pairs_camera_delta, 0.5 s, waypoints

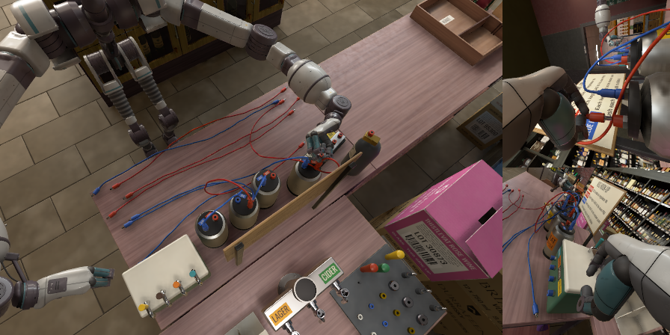R -445 332 840, 19 36 91, 96 -24 -11, 10, tips 24 36 133, 26 80 135, 8 54 93. L 253 -20 1014, 8 97 -22, 79 8 60, 0, tips 16 -48 133, 28 -64 136, 9 -54 87. Base. Camera 1184, 4 -40 -91

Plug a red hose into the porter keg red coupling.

R: position x=+0 y=+0 z=+0 grip=+1 thumb thumb_x=+0 thumb_y=+0 thumb_z=+0 index index_x=+0 index_y=+1 index_z=+0 middle middle_x=+0 middle_y=+0 middle_z=+0 | L: position x=+21 y=-45 z=+2 rotation rx=+0.4 ry=-2.5 rz=-5.5 thumb thumb_x=+8 thumb_y=-5 thumb_z=-1 index index_x=+1 index_y=+5 index_z=-3 middle middle_x=+0 middle_y=+0 middle_z=+0 | base forward=+0 left=+0 turn_left=+0.0
